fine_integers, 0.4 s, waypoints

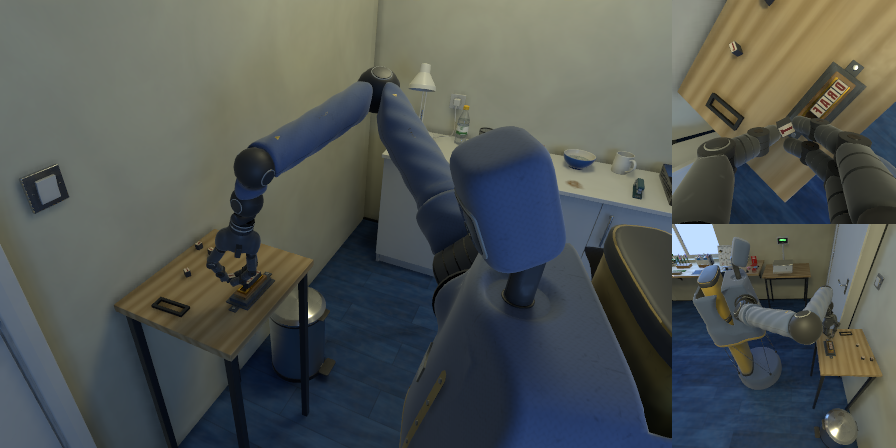R 666 -354 899, 29 -6 -96, -89 -38 -25, 8, tips 0 -16 175, 15 19 178, -15 10 175. Base. Camera 216 491 1658, 16 -83 -54, -98 -21 2
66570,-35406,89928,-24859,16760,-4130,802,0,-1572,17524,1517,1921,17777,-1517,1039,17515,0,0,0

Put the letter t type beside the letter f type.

65797,-36674,89893,-18437,24140,-1127,0,0,-1020,17251,1517,921,17377,-1517,1026,17519,3,-4,-1
